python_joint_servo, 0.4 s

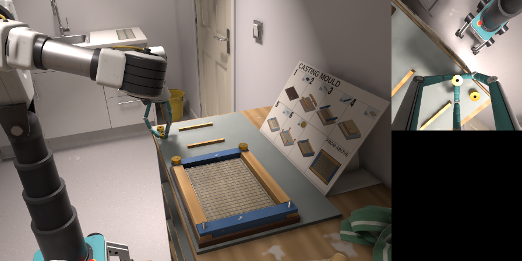R joints 75 23 -100 114 71 -81 -12, 454 28 882, 0 0 -100, -26 97 0, 23, tips 0 -16 198, 16 10 199, -16 9 199. Torso joints 447. Base. Camera 315 -1049 1459, 21 86 -47, 96 -27 -6
arm.servo_j([1.317, 0.407, -1.746, 1.990, 1.232, -1.421, -0.202])
arm.gripper.move(0.023)
arm.move_thumb(0.000, -0.016, 0.198)
arm.move_index(0.016, 0.010, 0.199)
arm.move_middle(-0.016, 0.009, 0.199)
torso.move(0.447)
base.move(0.000, 0.000, 0.000)

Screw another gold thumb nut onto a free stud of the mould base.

arm.servo_j([1.408, 0.587, -1.702, 2.142, 1.326, -1.457, -0.438])
arm.gripper.move(0.009)
arm.move_thumb(0.000, -0.004, 0.195)
arm.move_index(-0.001, 0.000, 0.193)
arm.move_middle(0.000, 0.000, 0.193)
